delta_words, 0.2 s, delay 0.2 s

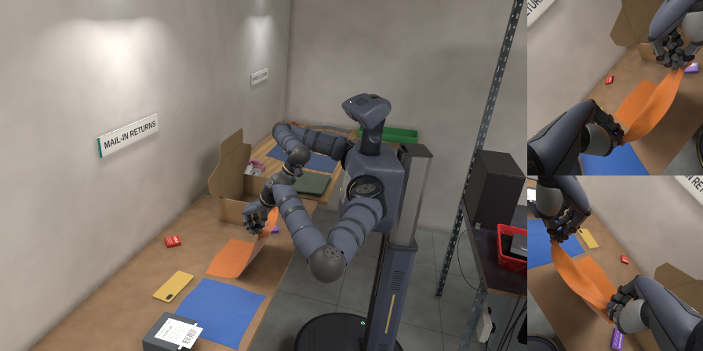R 67 712 1316, 8 100 0, -100 8 -1, 0, tips 16 43 122, 22 56 125, 4 55 124, -12 51 122, -27 53 110. L 2 711 1133, 8 100 -4, 82 -9 -57, 0, tips 14 -41 124, 22 -49 125, 5 -48 126, -13 -47 121, -28 -49 110. Base. Camera 1742, 1 41 91, 100 -3 0

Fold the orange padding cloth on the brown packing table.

R left 21 away 7t503523489i498484493m500493497r500500500l500500500 L left 21 away 8 tipaway 0t505470485i496518491m500511494r500500500l500500500 B500500500
